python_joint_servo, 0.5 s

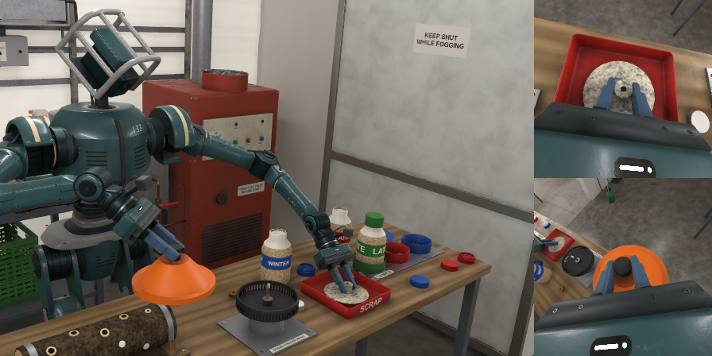R joints 81 44 -70 91 -100 51 4, 628 -126 309, 60 54 -60, 67 -74 1, 28. L joints 45 63 -64 71 -106 22 4, 599 475 34, 73 -6 -68, -7 -100 1, 29. Torso joints 436. Base. Camera 1520 -683 797, -71 63 -30, 65 76 6
right.servo_j([1.416, 0.766, -1.215, 1.591, -1.741, 0.889, 0.064])
right.gripper.move(0.028)
left.servo_j([0.778, 1.097, -1.115, 1.237, -1.851, 0.387, 0.063])
left.gripper.move(0.029)
torso.move(0.436)
base.move(0.000, 0.000, 0.000)

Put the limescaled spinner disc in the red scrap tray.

right.servo_j([1.416, 0.768, -1.214, 1.593, -1.741, 0.889, 0.064])
right.gripper.move(0.000)
left.servo_j([0.763, 1.080, -1.115, 1.213, -1.848, 0.361, 0.061])
left.gripper.move(0.046)
